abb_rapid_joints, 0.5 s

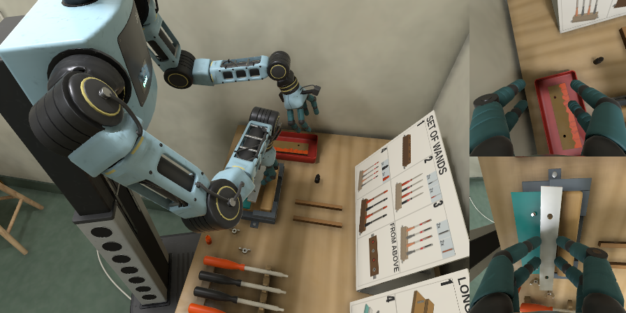R joints 33 10 -71 84 39 -87 83, 355 16 84, -8 3 -100, 94 -32 -8, 21, tips 19 -17 130, 19 20 130, -19 18 131, -19 -19 130. L joints 12 13 -15 90 17 -72 70, 544 189 130, 43 -14 -89, -53 -84 -12, 66, tips 19 41 131, 19 -41 131, -19 -41 131, -19 41 131. Torso joints 851. Base. Camera 276 -602 837, 1 69 -73, 99 -10 -7
T_ROB_R: MoveAbsJ [32.8,10.1,-70.6,83.7,38.6,-87.5,83.4], vmax, fine, tool0;
T_ROB_R: g_MoveTo 20.5;
T_ROB_R: Set_thumb [18.5,-16.6,130.3];
T_ROB_R: Set_index [18.6,20.1,130.4];
T_ROB_R: Set_middle [-18.6,18.0,130.7];
T_ROB_R: Set_ring [-18.6,-18.9,130.3];
T_ROB_L: MoveAbsJ [11.7,13.0,-14.9,90.3,17.4,-71.5,70.4], vmax, fine, tool0;
T_ROB_L: g_MoveTo 66.0;
T_ROB_L: Set_thumb [18.6,41.3,130.8];
T_ROB_L: Set_index [18.6,-40.8,131.1];
T_ROB_L: Set_middle [-18.6,-40.9,131.1];
T_ROB_L: Set_ring [-18.6,41.3,130.9];
Set_torso [850.8];
Set_base [0.0,0.0,0.0];

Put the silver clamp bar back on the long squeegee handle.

T_ROB_R: MoveAbsJ [30.7,10.2,-75.3,88.2,32.2,-87.4,86.6], vmax, fine, tool0;
T_ROB_R: g_MoveTo 5.8;
T_ROB_R: Set_thumb [18.4,-7.5,127.1];
T_ROB_R: Set_index [18.6,6.3,125.8];
T_ROB_R: Set_middle [-18.6,4.5,125.3];
T_ROB_R: Set_ring [-18.6,-5.6,125.8];
T_ROB_L: MoveAbsJ [11.8,13.0,-14.9,90.2,17.3,-71.5,70.4], vmax, fine, tool0;
T_ROB_L: Set_index [18.6,-41.4,131.1];
T_ROB_L: Set_middle [-18.6,-41.4,131.1];
T_ROB_L: Set_ring [-18.6,41.6,130.9];
